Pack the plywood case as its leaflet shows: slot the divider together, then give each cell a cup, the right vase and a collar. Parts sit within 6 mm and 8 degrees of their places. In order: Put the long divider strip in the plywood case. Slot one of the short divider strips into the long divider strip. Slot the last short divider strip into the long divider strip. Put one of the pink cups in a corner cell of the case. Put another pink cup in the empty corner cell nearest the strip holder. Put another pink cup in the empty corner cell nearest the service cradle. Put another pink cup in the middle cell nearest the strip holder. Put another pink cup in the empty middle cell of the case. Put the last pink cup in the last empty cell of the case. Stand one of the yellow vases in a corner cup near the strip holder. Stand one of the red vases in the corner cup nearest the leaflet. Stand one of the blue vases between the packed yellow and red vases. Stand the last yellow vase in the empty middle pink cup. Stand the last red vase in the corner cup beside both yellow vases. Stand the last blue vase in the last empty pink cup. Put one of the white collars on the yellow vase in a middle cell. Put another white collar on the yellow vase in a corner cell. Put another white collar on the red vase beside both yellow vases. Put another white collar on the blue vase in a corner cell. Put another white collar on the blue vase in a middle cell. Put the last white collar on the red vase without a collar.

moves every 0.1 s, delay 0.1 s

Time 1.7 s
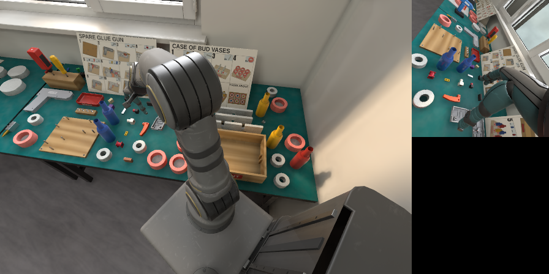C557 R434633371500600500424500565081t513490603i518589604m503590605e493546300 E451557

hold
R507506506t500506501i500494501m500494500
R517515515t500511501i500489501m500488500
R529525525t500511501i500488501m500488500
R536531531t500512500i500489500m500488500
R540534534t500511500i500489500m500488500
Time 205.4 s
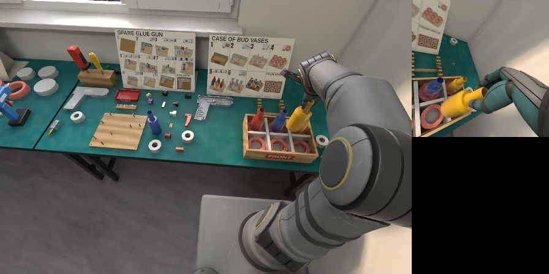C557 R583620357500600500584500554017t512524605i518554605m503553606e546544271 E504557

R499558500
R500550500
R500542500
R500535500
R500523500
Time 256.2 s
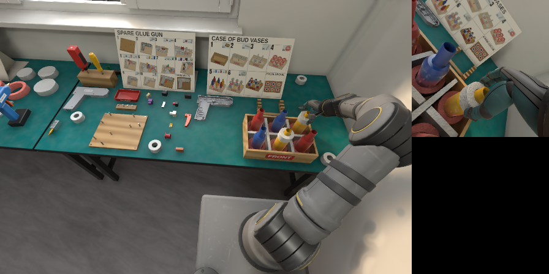C557 R608656378502600501498499600052t513507605i518571606m503572606e578566295 E504557

Rt501505500i499497500
Rt500502500i500499500m500499500
Rt499500500i500501500m500501501
Rt499499500i500502500m500502501
Rt499498500i500502500m500503500
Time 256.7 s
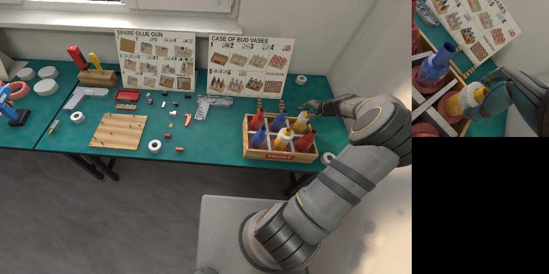C557 R608656378502600501498499600054t513506605i518572606m503573606e578566295 E504557

Rt499497500i500503500m500503500
Rt500494500i500506500m500506500
Rm500505500
Rt500496500
hold
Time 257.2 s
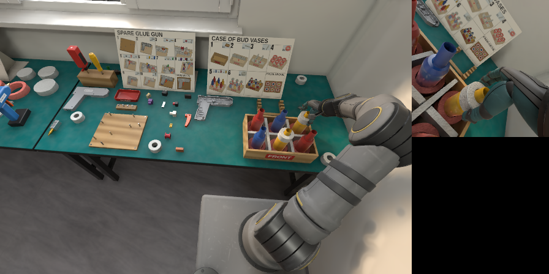C557 R608656378502600501498499600066t513500605i518579606m503579606e578566295 E504557

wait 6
R500490500
R500479500t500498500i500503500m500502500
R500463500
R501453499
R508454491500502501500
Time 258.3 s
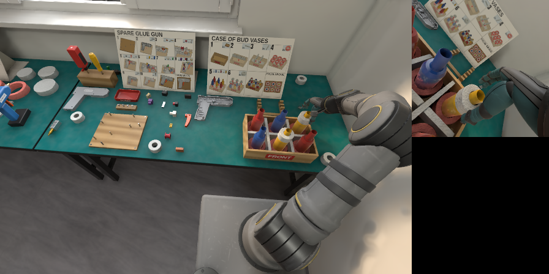C557 R608648378502600501498499600072t513497605i518582606m503581606e575561293 E504557

R517466480500503501500
R527492468499503501500
R534515460499503501500
R538530456
R539536455500503501500
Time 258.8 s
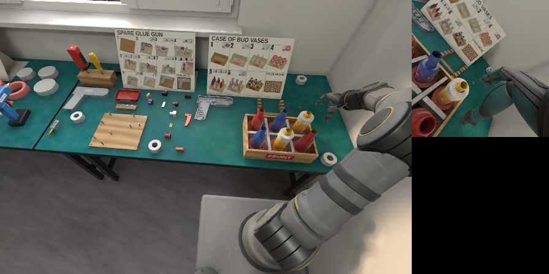C557 R617641367501600501501499600072t513497605i518582606m503581606e577559286 E504557

R539537455500503500500
R537539456500503500500
R534544460499503500500
R528549467
R520552477499503501500
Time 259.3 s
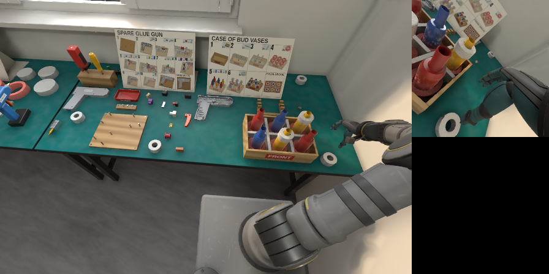C557 R633659349500600500505500600072t513497605i518582606m503581606e589567280 E504557

R512549486
R505534494500502500500
hold
hold
hold
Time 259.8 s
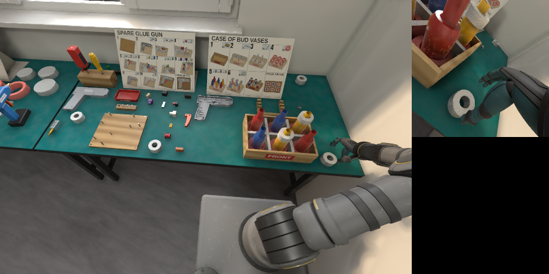C557 R637674344500600500508500600072t513497605i518582606m503581606e596574279 E504557

hold
R500511500
R500522500
R500527500
R500524501
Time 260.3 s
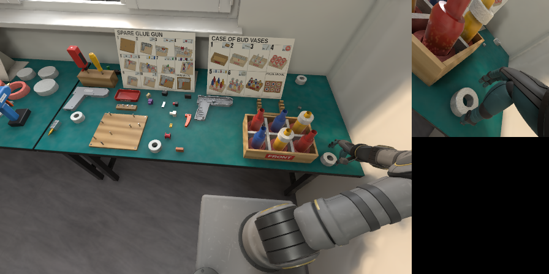C557 R637680344500600500508500600072t513497605i518582606m503581606e598578279 E504557

R500519501
R500516501
R500511500
hold
hold
